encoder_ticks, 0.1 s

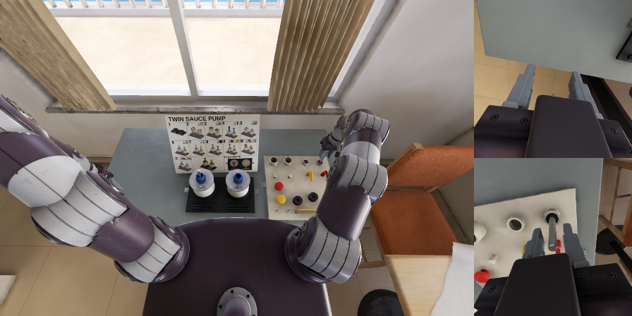R joints 28 66 16 55 -1 43 -28, 516 -436 79, -1 -1 -100, 0 -100 1, 32. L joints 53 25 17 112 0 27 -52, 274 466 215, -1 -1 -100, 2 -100 1, 54. Torso joints 811. Base. Head 0 58. Camera 12 0 864, 53 0 -85, 0 -100 0
2371,2803,2226,2675,2040,2536,1728,32,2647,2333,2238,3317,2052,2358,1461,54,811,0,0,2048,2049,2709

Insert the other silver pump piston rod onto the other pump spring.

2370,2802,2226,2675,2039,2537,1730,0,2646,2334,2238,3317,2052,2358,1462,54,811,0,0,2048,2049,2709
